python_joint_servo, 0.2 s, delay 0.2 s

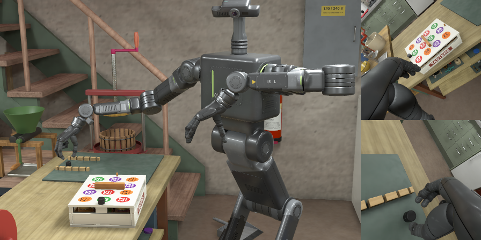R joints -4 57 21 62 67 -53 -24, 361 -700 61, 0 0 -100, 96 -27 0, 37, tips 15 20 125, 24 73 126, 6 73 126, -10 40 66, -21 39 59. L joints 109 65 -104 133 89 -51 15, 346 147 292, 0 0 -100, -57 82 0, 96, tips 15 12 123, 21 -106 124, 4 -106 125, -13 -107 122, -28 -104 102. Torso joints 376. Base. Camera 1541 1223 740, -69 -69 -23, -71 71 -2
right.servo_j([-0.065, 0.991, 0.368, 1.084, 1.178, -0.920, -0.419])
right.gripper.move(0.037)
right.move_thumb(0.015, 0.020, 0.125)
right.move_index(0.024, 0.073, 0.126)
right.move_middle(0.006, 0.073, 0.126)
right.move_ring(-0.010, 0.040, 0.066)
right.move_little(-0.021, 0.039, 0.059)
left.servo_j([1.901, 1.133, -1.824, 2.316, 1.548, -0.882, 0.258])
left.gripper.move(0.096)
left.move_thumb(0.015, 0.012, 0.123)
left.move_index(0.021, -0.106, 0.124)
left.move_middle(0.004, -0.106, 0.125)
left.move_ring(-0.013, -0.107, 0.122)
left.move_little(-0.028, -0.104, 0.102)
torso.move(0.376)
base.move(0.000, 0.000, 0.000)

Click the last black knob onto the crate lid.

right.servo_j([-0.022, 0.955, 0.335, 1.013, 1.180, -0.879, -0.481])
